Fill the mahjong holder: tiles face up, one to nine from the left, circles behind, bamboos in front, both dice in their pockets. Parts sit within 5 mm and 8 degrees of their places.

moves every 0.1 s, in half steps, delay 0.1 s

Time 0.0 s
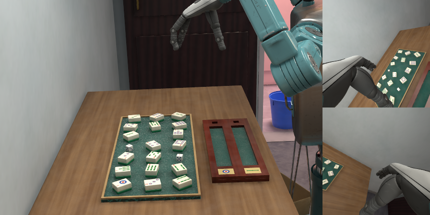C520 R535555679500600500406500535096t515488623i521606624m504606625e597532727 L523576564500600500594500465096t515512623i521394624m504394625e575585525

hold
R500498500
R500494500e492504500 L500502500
R502490500e488504502 Le510494496
R502486500e488500500 Le516490494
R502480498e492494498 Le520486494
R502476498e494490496 Le522484492
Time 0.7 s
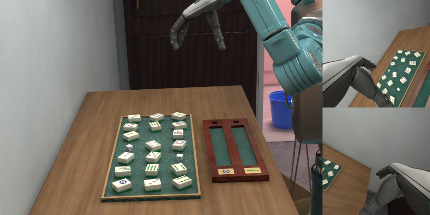C520 R535552679500600500406500535096t515488623i521606624m504606625e594532727 L523576564500600500594500465096t515512623i521394624m504394625e578583524

R500472500e494486496 L498502500e526480492
R500470500e496482496 Le528478489
R500466500e498478494 Le532474489
R500462500e500476494 Le532472489
R500460500e500474494 Le532470489
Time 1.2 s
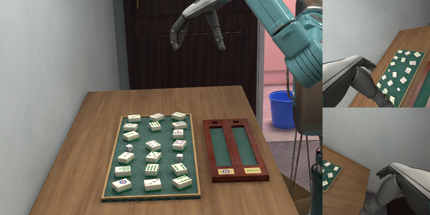C520 R536544679500600500406500535096t515488623i521606624m504606625e594527726 L523576564500600500594500465096t515512623i521394624m504394625e585577522

R500458500e500470492 Le534466489
R500458500e502470492 Le534464491
R500456500e502470490 Le530466491
R498456500e502470490 Le526468494
R500456500e502468490 Le526466494
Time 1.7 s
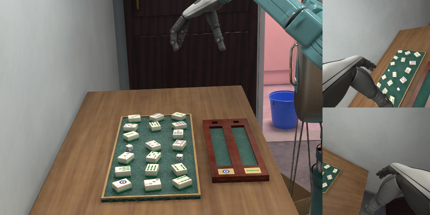C520 R536532679500600500406500535096t515488623i521606624m504606625e594518723 L523576564500600500594500465096t515512623i521394624m504394625e593568519

R500456500e502470490 Le524464494
R500458500e500470490 Le522466494
R498460500e500470492 L500500500e522462494
R498462500e500468494 Le522460494
R500464500e500470496 L502500500e522458494
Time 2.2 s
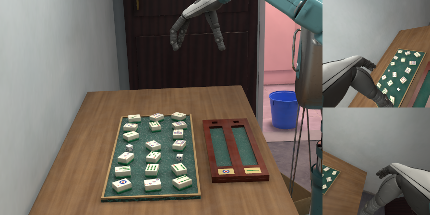C520 R536520679500600500406500535096t515488623i521606624m504606625e594510721 L523576564500600500594500465096t515512623i521394624m504394625e599558518

R500466500e500474494 Le518464496
R498472500e500480494 Le512472496
R498476500e498486492 Le508480498
R498478500e498488494 L500498500e506482498
R500482500e496492494 Le506486498
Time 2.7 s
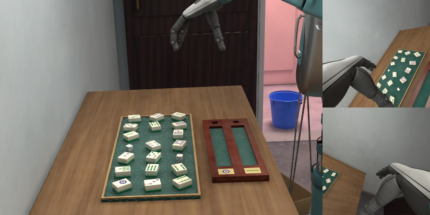C520 R535512679500600500406500535096t515488623i521606624m504606625e594505719 L523576564500600500594500465096t515512623i521394624m504394625e602551517

R500486500e496496494 L500496500
Re496502496
R498498500
hold
hold
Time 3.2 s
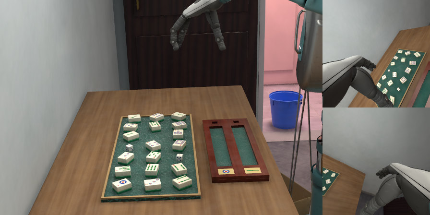C520 R535510679500600500406500535096t515488623i521606624m504606625e593505718 L523576564500600500594500465096t515512623i521394624m504394625e603549517

hold
hold
L500500500 B499501500
B494509499
B487522498
R502498492 B479535497
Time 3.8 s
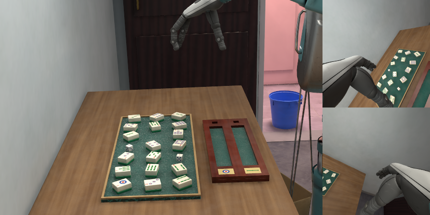C520 R536510676500600499407500536096t515488623i521606624m504606625e594505713 L524576560500600499594500465096t515512623i521394624m504394625e603549512

B475542497
B475541497
B480534497
B487521498
hold
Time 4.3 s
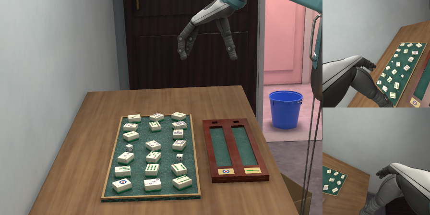C520 R541510652500600500407500536096t515488623i521606624m504606625e599505692 L527576537500600500593500464096t515512623i521394624m504394625e606549490

hold
hold
hold
hold
hold
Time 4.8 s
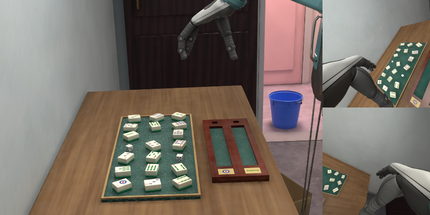C520 R541510653500600500407500536096t515488623i521606624m504606625e599505692 L527576538500600500593500464096t515512623i521394624m504394625e606549490

hold
hold
hold
hold
Le496506502
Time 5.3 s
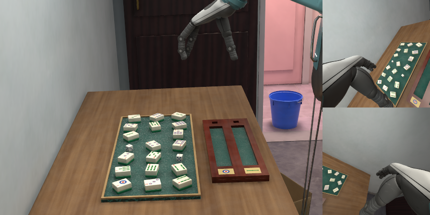C520 R541510653500600500407500536096t515488623i521606624m504606625e599505692 L527576538500600500593500464096t515512623i521394624m504394625e606549490

Le492520504
Le492530504
Le488528506
Le490532506
Le488532508
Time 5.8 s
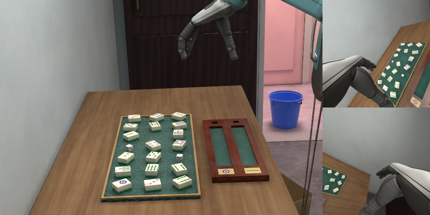C520 R541510653500600500407500536096t515488623i521606624m504606625e599505692 L527576538500600500593500464096t515512623i521394624m504394625e604556491

Le488530508
Le488528508
Le486532510
Le482538514
Le480536516
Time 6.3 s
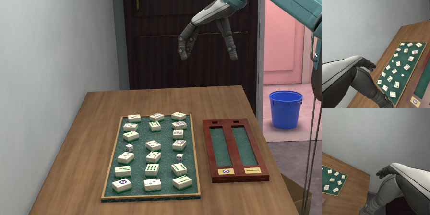C520 R541510653500600500407500536096t515488623i521606624m504606625e599504692 L527576538500600500593500464096t515512623i521394624m504394625e600565494

Le482534516
Le480536518
Le478538522
Le474540526
hold
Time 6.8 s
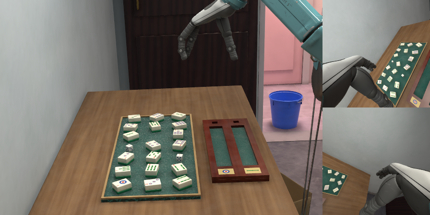C520 R541510653500600500407500536096t515488623i521606624m504606625e599504692 L527576538500600500593500464096t515512623i521394624m504394625e595575500

Le490512508
hold
hold
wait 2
Lm500503500
Li498500500m500520498
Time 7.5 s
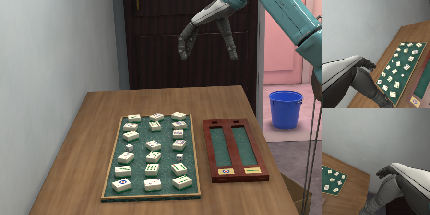C520 R541510653500600500407500536096t515488623i521606624m504606625e599505692 L527576538500600500593500464096t515512623i521394624m504394625e593576501

Li496500500m500547483
Li495500500m502555459
Lm502537455
Li498500500m502514469
hold
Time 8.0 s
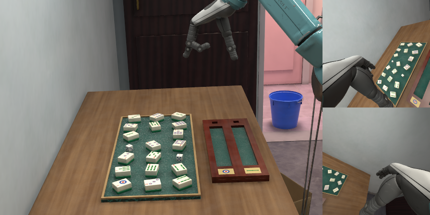C520 R541510653500600500407500536096t515488623i521606624m504606625e599505692 L527576538500600500593500464072t515512623i516396624m506455582e593576501

Lm500501496
Lt500499500i500501500
L496504498500498500500t500494501i500507501m500500499
L490508496500496500500t500489501i500512501
L472522493500486500500t500485501i500515501
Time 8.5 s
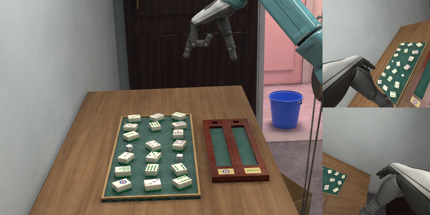C520 R541510653500600500407500536096t515488623i521606624m504606625e599505692 L526576538500600500593500464065t515508624i516400625m506457574e593576501

L450538487500476500500t500487500i500514500
L434554483500470500500t500488500i500506500
L424566481500466502500t500494500i500505500
L420574479500464502500t500494500i500506500
L420580479500462502500t499500500i500501500
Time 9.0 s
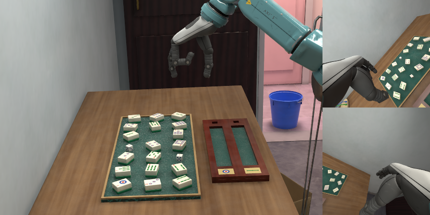C520 R541510653500600500407500536096t515488623i521606624m504606625e599505692 L511589534500600500599500488039t515491624i516416625m506457574e590575501

L420586479500462502500t500499500i499500500
L420592477500462502500
L420598477500462502500e455538547
L420602479500464502500
L420608481500464502500
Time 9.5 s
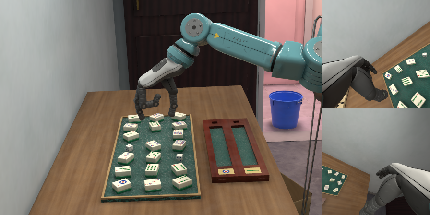C520 R541510653500600500407500536096t515488623i521606624m504606625e599505692 L490613528501600500597499522037t515489624i515417625m506457574e579580511

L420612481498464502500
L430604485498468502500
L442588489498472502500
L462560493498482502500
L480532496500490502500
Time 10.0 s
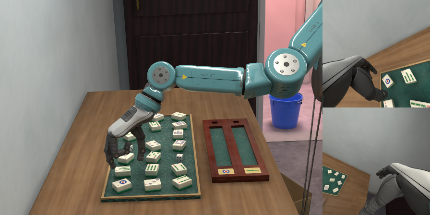C520 R540510653500600500407500536096t515488623i521606624m504606625e599505692 L472639524501600500587499549037t515489624i515417625m506457574e565587531

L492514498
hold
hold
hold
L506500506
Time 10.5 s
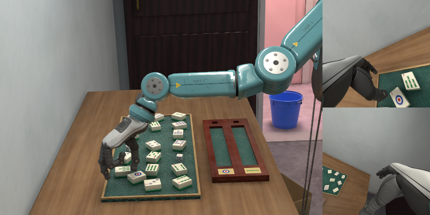C520 R541510653500600500407500536096t515488623i521606624m504606625e599505692 L470642524500600500586500551037t515489624i515417625m506457574e564586533

L514500514
L526500526
L535500533
L531500527
L518500518
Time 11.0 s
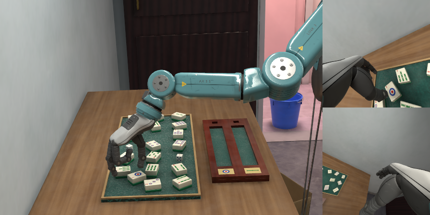C520 R541510653500600500407500536096t515488623i521606624m504606625e599505692 L476642529500600500586500551037t515489624i515417625m506457574e570591529

hold
L502502502
hold
hold
L500504500
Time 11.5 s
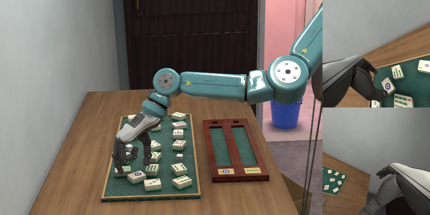C520 R541510653500600500407500536096t515488623i521606624m504606625e599505692 L478642531500600500586500551037t515489624i515417625m506457574e571591529

L500510500
L500516502
L500520502
L500522502498502500500
L500522500
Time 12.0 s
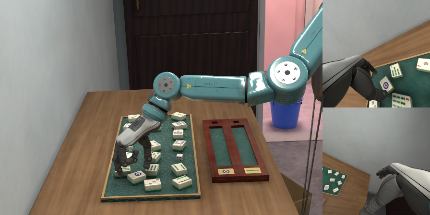C520 R541510653500600500407500536096t515488623i521606624m504606625e599505692 L478646531500600500586500551037t515489624i515417625m506457574e571592530

L502518500
L500514500
L500510500
L500506500
L500504500
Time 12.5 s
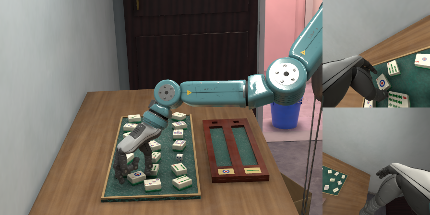C520 R541510653500600500407500536096t515488623i521606624m504606625e599505692 L478650531500600499586500550037t515489624i515417625m506457574e571593532

hold
hold
L506500502t500498500i501503500
L512500506502498500500t500496500i501505500
Lt500496500i500505500
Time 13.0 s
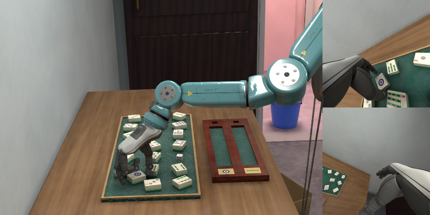C520 R541510653500600500407500536096t515488623i521606624m504606625e599505692 L479650532500600500586500551034t515487624i515420625m506457574e572594531

Lt500496500i500505500
L500500500t500496500i500505500
Lt500496500i500505500
Lt500496500i500505500
L500498500t500496500i500505500
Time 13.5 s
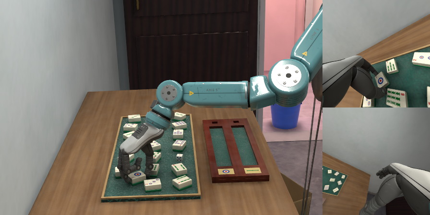C520 R541510653500600500407500536096t515488623i521606624m504606625e599505692 L479650532500600500586500551025t516482624i515427625m506457574e572594531

L500490500t500496500i500505500
L500480500t500498500i500503500
L500470500t500493499i501507499m500500498
L502466500t500487497i501512497m500500497
L508466504500502500500i501512497m500500497
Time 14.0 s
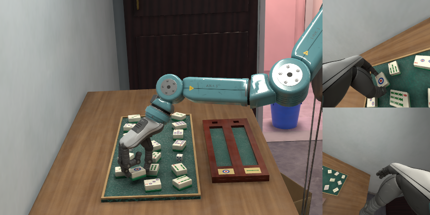C520 R541510653500600500407500536096t515488623i521606624m504606625e599505692 L480644532500600500586500551022t515480624i515429626m506457572e573593529

L520472506500506498500t501485497i501514496m500500497
L550480513500514498500m500500497
L580490523500522500500i502514497m500500497e567496437
L601496528500528500500m500500497
L609498530500532500500
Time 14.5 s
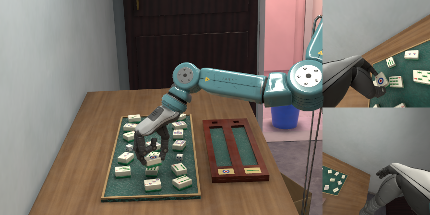C520 R541510653500600500407500536096t515488623i521606624m504606625e599504692 L495640536500600500593500538021t515479624i515430625m506456568e586592516

L613502532500534500500m500500497
L613502532502532498500
L613504532502532498500m500500497
L609506532500530500500
L594512526500526500500
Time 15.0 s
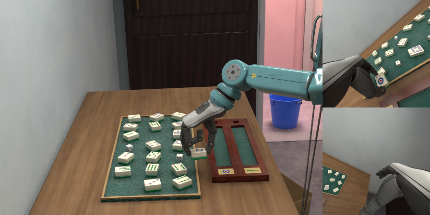C520 R541510653500600500407500536096t515488623i521606624m504606625e599504692 L525640545499600499600501509021t515479624i515430625m506456564e608585503

L574514521500522498500m500498499
L546512513500514498500
L524506506
L508504502502502500500
hold
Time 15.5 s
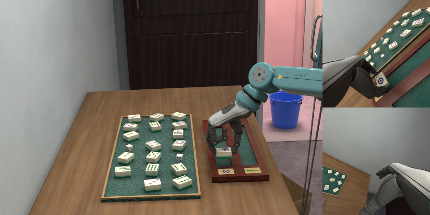C520 R541510653500600500407500536096t515488623i521606624m504606625e599504692 L536643548499600500600501498022t515479624i515430625m506455563e617583500

L500500500500500498500
hold
hold
L500510500506498502500
L500518498512496504500
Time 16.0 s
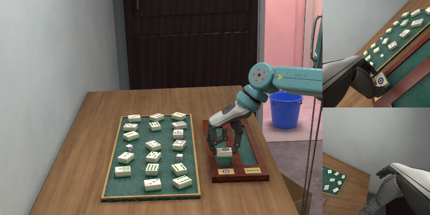C520 R541510653500600500407500536096t515488623i521606624m504606625e599504692 L536644548500600501600500498022t515479624i515430625m506454563e617584501

L502522498
L502520498
L500518498
L498514498
hold
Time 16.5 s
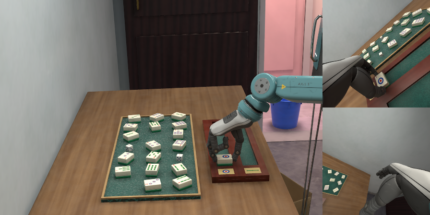C520 R541510653500600500407500536096t515488623i521606624m504606625e599504692 L536649547499600505600501500022t515479624i515430625m506454563e619586502

hold
hold
L500502498502500500500t501493499i501507499
L500504496t500499500i500501500
Lt500501500i500499500
Lt500502500i500499500
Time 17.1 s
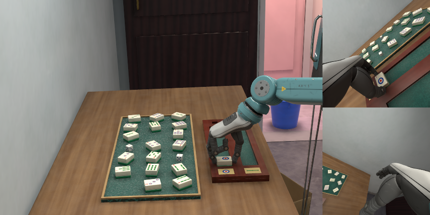C520 R541510653500600500407500536096t515488623i521606624m504606625e599504692 L536649547499600506600501500024t515480624i515429626m506454563e619586502

L500494500t500502500i500498500
L500488502t500503500i500498500
L494476506500498500500t500508500i500491500m500501504
L480466516502494500500t500507500i500491500m500502507
L453464539504488500500m500502507e442520515
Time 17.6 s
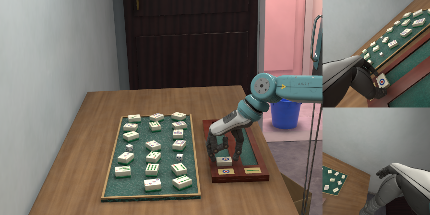C520 R541510653500600500407500536096t515488623i521606624m504606625e599504692 L535646548499600506600501501033t515487624i515422626m506455565e617586502

L427472559504480498500m500500506
L405482574506476500500m500500505
L397488582508474502500
L396494586508472502500
L394496588506472502500
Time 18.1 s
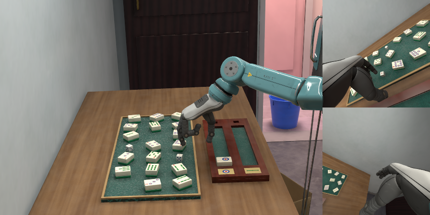C520 R541510653500600500407500536096t515488623i521606624m504606625e599505692 L513640565497599511598500521038t515490624i515418626m506457574e593601521

L394498590506472504500
L394498588508472504500
L396498586508472504500
L400498584506472504500
L413504572506476506500
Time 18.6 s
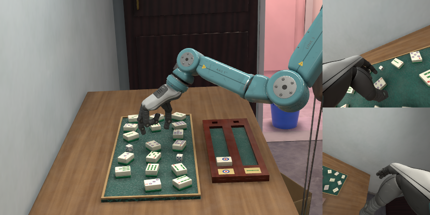C520 R541510653500600500407500536096t515488623i521606624m504606625e599505692 L486640589493598516589499545038t515490624i515418626m506457574e570602556

L431508557504482506500
L457512535502488504500
L478510516502494502500
L492508504
hold
